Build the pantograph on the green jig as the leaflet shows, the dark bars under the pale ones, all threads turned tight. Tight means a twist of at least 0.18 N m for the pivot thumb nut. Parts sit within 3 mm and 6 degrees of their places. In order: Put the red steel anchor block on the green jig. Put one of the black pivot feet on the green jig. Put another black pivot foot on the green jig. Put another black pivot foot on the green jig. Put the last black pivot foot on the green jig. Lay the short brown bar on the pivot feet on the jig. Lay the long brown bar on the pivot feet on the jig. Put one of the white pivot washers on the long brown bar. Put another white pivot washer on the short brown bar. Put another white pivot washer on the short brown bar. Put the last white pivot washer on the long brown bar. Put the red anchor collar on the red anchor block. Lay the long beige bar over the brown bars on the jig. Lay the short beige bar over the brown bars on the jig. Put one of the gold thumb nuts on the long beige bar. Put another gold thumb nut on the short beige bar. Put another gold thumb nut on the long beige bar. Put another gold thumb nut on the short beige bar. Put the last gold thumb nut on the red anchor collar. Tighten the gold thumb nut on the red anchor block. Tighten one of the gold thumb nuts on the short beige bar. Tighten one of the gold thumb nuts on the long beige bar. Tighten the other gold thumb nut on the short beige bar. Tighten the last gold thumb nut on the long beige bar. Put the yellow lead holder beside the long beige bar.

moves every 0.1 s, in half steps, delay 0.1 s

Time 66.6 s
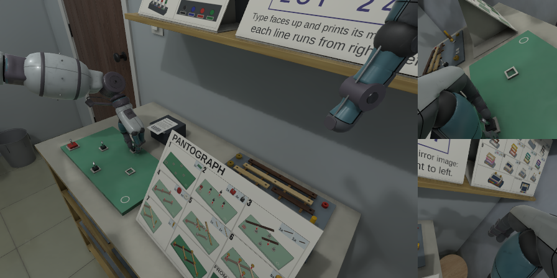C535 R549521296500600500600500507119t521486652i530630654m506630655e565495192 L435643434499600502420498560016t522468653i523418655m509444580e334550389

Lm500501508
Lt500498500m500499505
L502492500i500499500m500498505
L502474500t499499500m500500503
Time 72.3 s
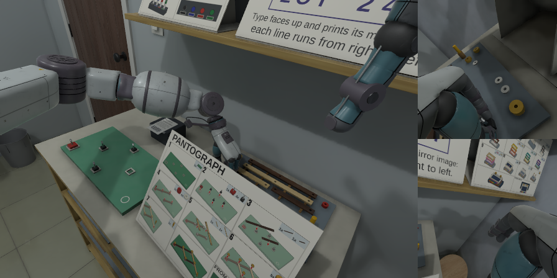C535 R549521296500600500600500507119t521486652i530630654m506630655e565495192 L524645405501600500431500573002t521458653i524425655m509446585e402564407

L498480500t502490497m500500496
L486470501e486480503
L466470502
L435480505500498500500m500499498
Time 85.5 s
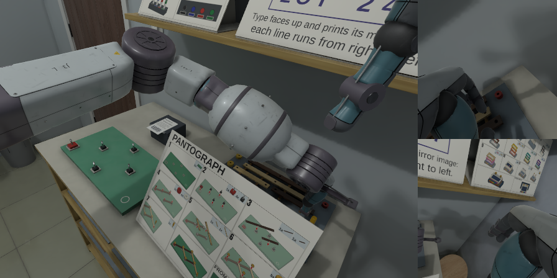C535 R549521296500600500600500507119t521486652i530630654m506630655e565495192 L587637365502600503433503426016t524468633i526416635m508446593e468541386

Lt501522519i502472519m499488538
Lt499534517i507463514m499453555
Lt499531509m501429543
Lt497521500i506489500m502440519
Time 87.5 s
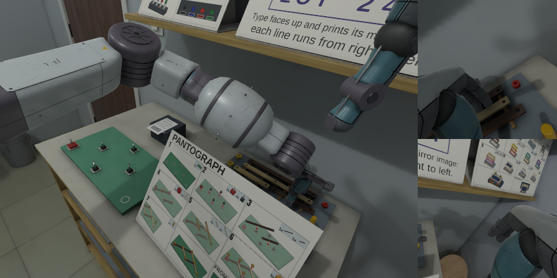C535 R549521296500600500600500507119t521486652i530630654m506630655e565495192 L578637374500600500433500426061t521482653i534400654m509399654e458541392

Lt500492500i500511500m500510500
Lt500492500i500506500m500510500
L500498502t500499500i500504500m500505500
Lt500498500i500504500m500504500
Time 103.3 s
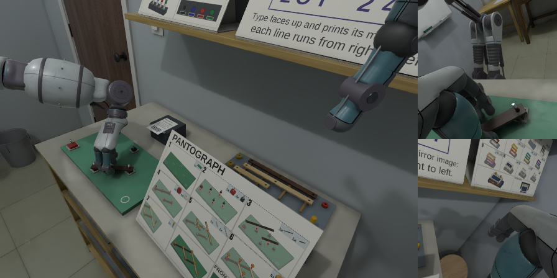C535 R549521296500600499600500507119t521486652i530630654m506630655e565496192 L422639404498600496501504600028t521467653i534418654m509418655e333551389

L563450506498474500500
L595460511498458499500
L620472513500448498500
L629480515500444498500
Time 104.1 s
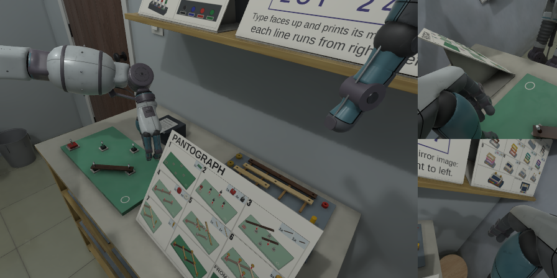C535 R549521296500600499600500507119t521486652i530630654m506630655e565496192 L461626407500600493445505583028t521467653i534418654m509418655e348550397

L634494510501444496500
L633494508503444495500
L633494506503444495500
L634494504503444495500e572484520
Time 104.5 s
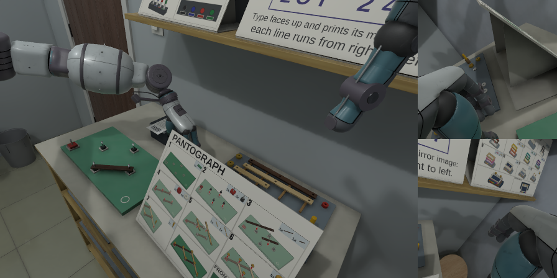C535 R549521296500600499600500507119t521486652i530630654m506630655e565496192 L488624410503600494417505556028t521467653i534418654m509418655e361548402

L630498501503444495500e574476518
L625500498503446495500e577470515
L616502494503450495500
L609504493503452495500
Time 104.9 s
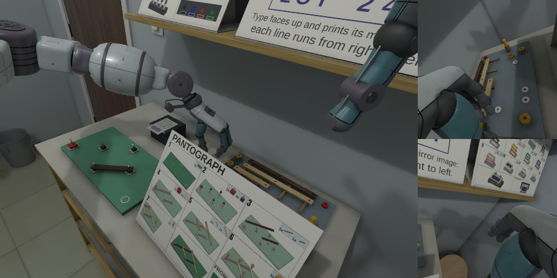C535 R549521296500600499600500507119t521486652i530630654m506630655e565496192 L514623410505600496402506520028t521467653i534418654m509418655e378543406

L603508491503454497500e588486506
L600510489505456497500e585514505
L602516487505454497500e585542503
L605520484503450497500e596554498
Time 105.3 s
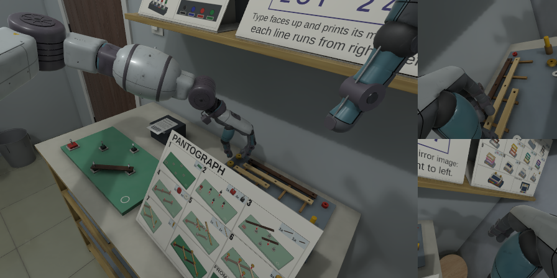C535 R549521296500600499600500507119t521486652i530630654m506630655e565496192 L536624408507600499401506488028t521467653i534418654m509418655e396541408

L616526479503444497500e621544491
L623532474505442497500e641534480
L622538468506442499500e651532469
L612536468506444499500e647532460
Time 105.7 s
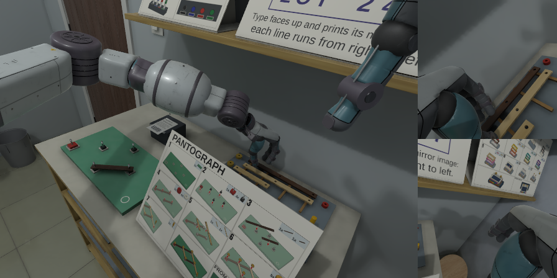C535 R549521296500600499600500507119t521486652i530630654m506630655e565496192 L559630404507600501412507452028t521467653i534418654m509418655e420550406

L584536472506456499500e616530461
L555522481506470499500e581518469
L524512490504484499500
hold
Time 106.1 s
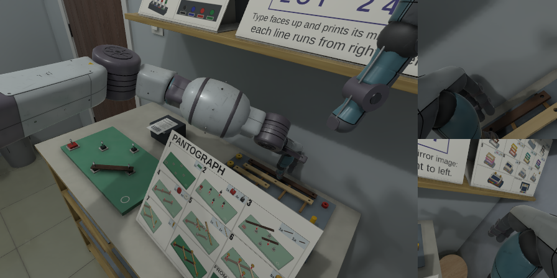C535 R550521296500600500600500507119t521486652i530630654m506630655e565495192 L577636399506600505432508427028t521467653i534418654m509418655e444555399

L500498502
hold
hold
hold
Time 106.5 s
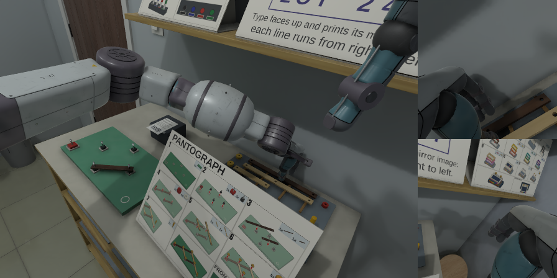C535 R549521296500600500600500507119t521486652i530630654m506630655e565496192 L578636399506600506434509426028t521467653i534418654m509418655e446555398

L502500501
hold
hold
L500502500
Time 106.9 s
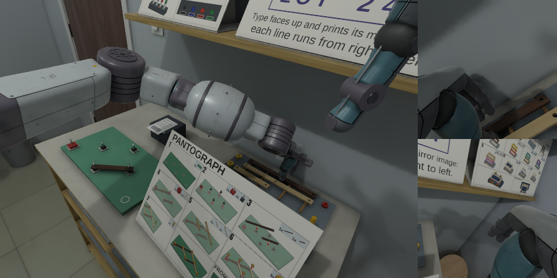C535 R549521296500600500600500507119t521486652i530630654m506630655e565496192 L578636399506600506434509426028t521467653i534418654m509418655e446555398

hold
hold
L508508508503500497500t501498500
L514518517505500495500t501495499i500501500m500502499
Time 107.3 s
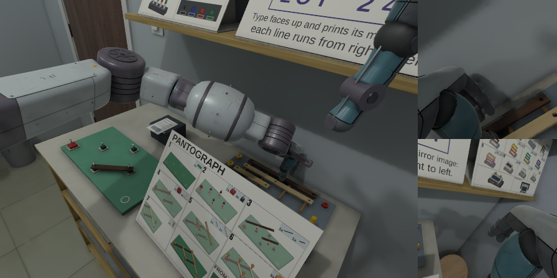C535 R549521296500600500600500507119t521486652i530630654m506630655e565496192 L578637399506600506434509426028t521466653i534418654m509418655e446556398

L511526514t500498500m500501500
L508526506t500498500i500501500m500501500
L503520505t500501500
L501514504m501497501
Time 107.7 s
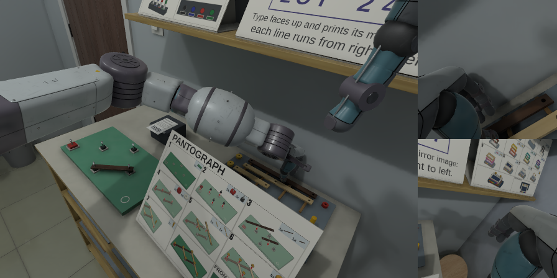C535 R549521296500600500600500507119t521486652i530630654m506630655e565496192 L580641401509599509434512426022t521463653i534419654m509422654e448559397

L500506502
L498506499m501496501
L495502495
L492502492m500497500
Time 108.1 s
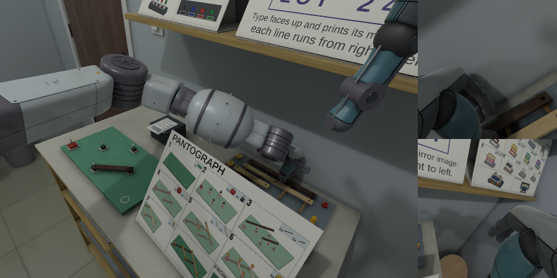C535 R549521296500600500600500507119t521486652i530630654m506630655e565496192 L580642401509599509434513426024t521464653i534419654m510419655e447560397

L492500492m499500500
L494500493
L497500497m500502499
L500502498497500503500
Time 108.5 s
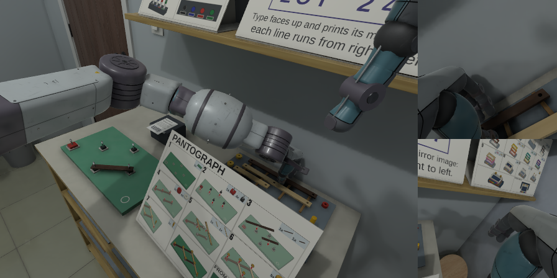C535 R549521296500600500600500507119t521486652i530630654m506630655e565496192 L579642399509599508434512426024t521464653i534419654m509418655e446560398

L503504503496500507500m500501500e511490495
L508506508492500508500
L509508510492500508500
L506510509492500508500
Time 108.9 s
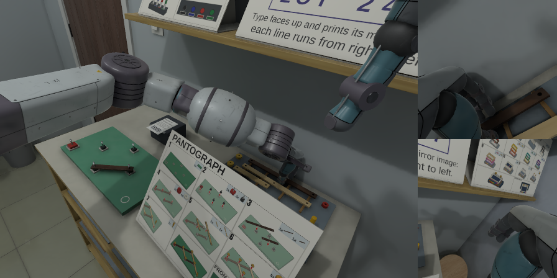C535 R549521296500600500600500507119t521486652i530630654m506630655e565496192 L579643400504600504433506426024t521464653i534419654m509420655e448559397

L503508505493500506500
L503506503495500503500
L503508503m500497500
Lm500496500
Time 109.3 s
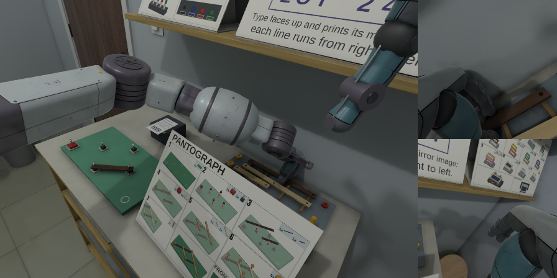C535 R549521296500600500600500507119t521486652i530630654m506630655e565496192 L580644400501600501433501425023t521464653i534419654m509422654e450559396

Lm500495501
Lm501494501
Lt500499500i500501500m501498501
L500502502t500496500i500504500m500503501
L500502500
Lt500496500i500504500m500505500
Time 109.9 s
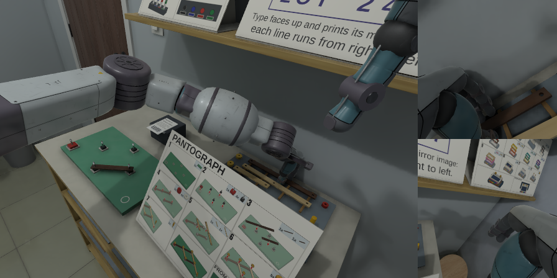C535 R549521296500600500600500507119t521486652i530630654m506630655e565496192 L580645401501600501434502425021t521463653i534421654m509422654e450559396

L500502498t500501500i500504500m500500499
Li500504500
Lt500497499i500499500m500502499
L500500500t501493498i500500499m500505499
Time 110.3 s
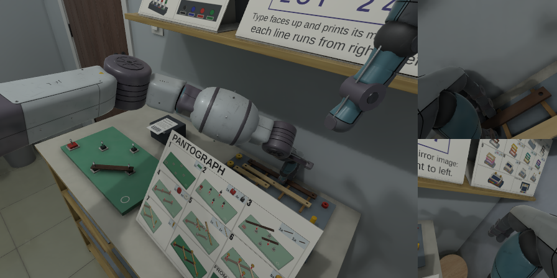C535 R549521296500600500600500507119t521486652i530630654m506630655e565496192 L580645400501600500433501425018t521463653i534425655m509424654e450559396

L500496500t501489498i499502499m500506499
L500488500i499504499
L500478498
L497472497
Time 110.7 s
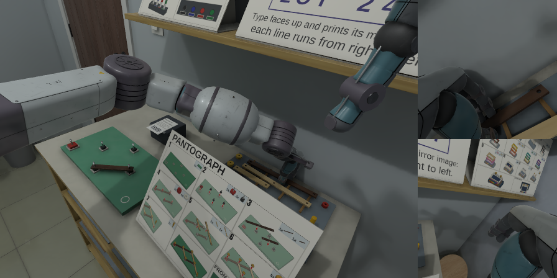C535 R549521296500600499600500507119t521486652i530630654m506630655e565496192 L579644400501600500433500426016t522461653i533424654m509425655e450559396

L495474495e497480503
L495480495
L497488497
hold
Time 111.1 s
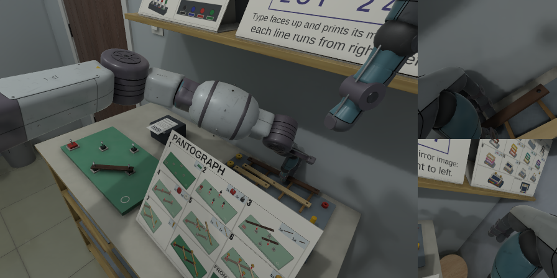C535 R549521296500600500600500507119t521486652i530630654m506630655e565495192 L579639399501600500433501426016t522461653i533424654m509425655e449556397

hold
hold
hold
hold
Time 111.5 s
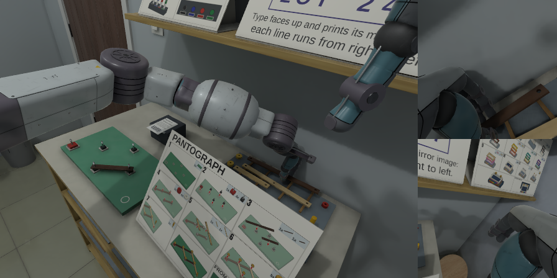C535 R549521296500600500600500507119t521486652i530630654m506630655e565496192 L579638399501600500433500426016t522461653i533424654m509425655e449556397

hold
L498500500m499506497
hold
hold
hold
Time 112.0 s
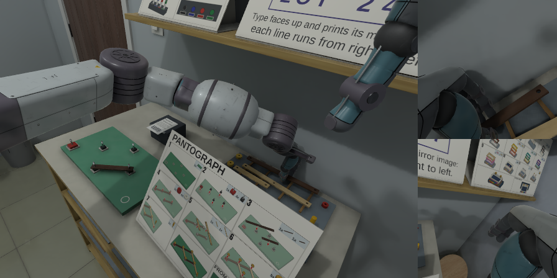C535 R549521296500600500600500507119t521486652i530630654m506630655e565496192 L578638399501600500433500426015t522461653i533424654m509425654e448555397

L492486500
L480474503500498500500
L449464510498494500500
L419468513498492500500
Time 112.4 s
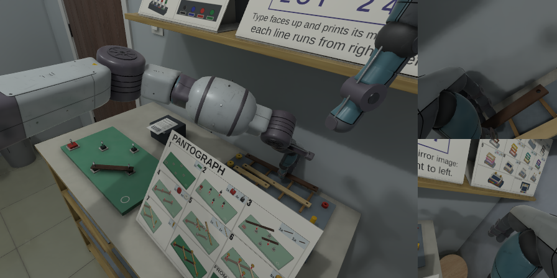C535 R549521296500600500600500507119t521486652i530630654m506630655e565496192 L576635400501600500434501425015t522461653i533424654m509426654e446554398

L391470519498490500500e403476535
L378474522499488502500e395476533
L372476525499486502500e387480528
L372480525499486502500t499491497e384488523
